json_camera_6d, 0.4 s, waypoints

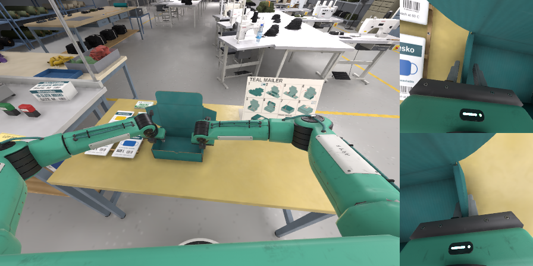R 19 67 801, 4 37 93, 100 7 -7, 9. L -222 37 796, 4 35 93, 100 7 -7, 33. Base. Camera 645, 0 -69 -73
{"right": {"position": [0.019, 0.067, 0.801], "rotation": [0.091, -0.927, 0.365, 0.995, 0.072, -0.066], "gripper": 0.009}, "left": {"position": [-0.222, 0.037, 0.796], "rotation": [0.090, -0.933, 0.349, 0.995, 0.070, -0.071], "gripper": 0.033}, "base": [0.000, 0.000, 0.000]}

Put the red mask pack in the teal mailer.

{"right": {"position": [0.019, 0.068, 0.803], "rotation": [0.095, -0.932, 0.349, 0.995, 0.077, -0.064], "gripper": 0.007}, "left": {"position": [-0.249, -0.004, 0.721], "rotation": [-0.023, -0.944, 0.329, 0.998, -0.043, -0.054], "gripper": 0.033}, "base": [0.000, 0.000, 0.001]}
